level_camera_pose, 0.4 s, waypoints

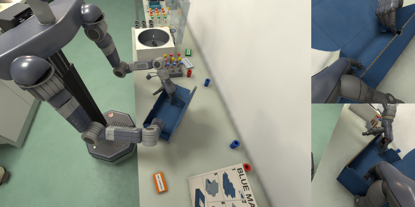R -4 810 372, 2 100 5, 31 -6 95, 24, tips 15 19 124, 15 69 125, 6 48 65, -10 42 61, -21 40 56. L 74 806 598, -1 99 -10, -61 8 79, 81, tips 72 25 103, 23 -99 125, 6 -44 73, -10 -40 66, -21 -39 60. Base. Camera 838, 0 82 57, 100 0 0
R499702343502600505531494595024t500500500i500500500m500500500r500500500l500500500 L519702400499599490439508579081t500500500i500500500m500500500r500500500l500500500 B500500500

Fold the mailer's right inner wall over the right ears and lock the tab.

R499703345502600506531493595009t501517497i501495500m500499500r500500499 L519702400499599490439507579080i496503501
